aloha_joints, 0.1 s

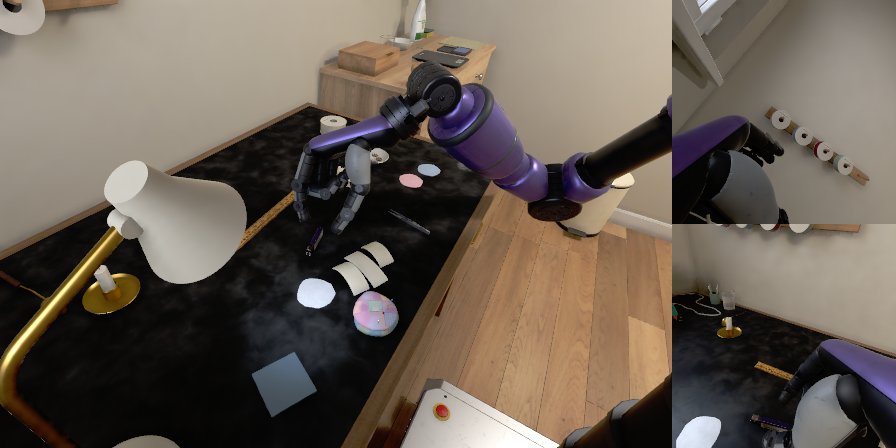R joints 26 20 -28 123 32 -83 43, 665 -69 67, -7 46 -89, 98 17 1, 28, tips 27 44 218, 27 120 220, 11 76 130, -17 70 116, -37 68 105. L joints 10 20 31 101 101 -55 1, 756 537 257, 45 -89 -9, -83 -38 -41, 168, tips 26 18 216, 37 -182 218, 7 -183 219, -22 -184 213, -49 -181 180. Torso joints 406. Camera 340 431 542, 39 -67 -64, -84 -54 5
[0.168, 0.357, 0.546, 1.764, 1.760, -0.968, 0.015, 1.00, 0.026, 0.018, 0.216, 0.037, -0.182, 0.218, 0.007, -0.183, 0.219, -0.022, -0.184, 0.213, -0.049, -0.181, 0.180, 0.447, 0.343, -0.482, 2.140, 0.561, -1.445, 0.749, 0.16, 0.027, 0.044, 0.218, 0.027, 0.120, 0.220, 0.011, 0.076, 0.130, -0.017, 0.070, 0.116, -0.037, 0.068, 0.105, 0.406]

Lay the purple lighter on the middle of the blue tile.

[0.169, 0.357, 0.546, 1.763, 1.762, -0.969, 0.014, 1.00, 0.026, 0.018, 0.216, 0.037, -0.182, 0.218, 0.007, -0.183, 0.219, -0.022, -0.184, 0.213, -0.049, -0.181, 0.180, 0.427, 0.334, -0.496, 2.114, 0.536, -1.398, 0.738, 0.13, 0.027, 0.049, 0.218, 0.027, 0.115, 0.220, 0.011, 0.076, 0.130, -0.017, 0.071, 0.116, -0.037, 0.068, 0.105, 0.406]
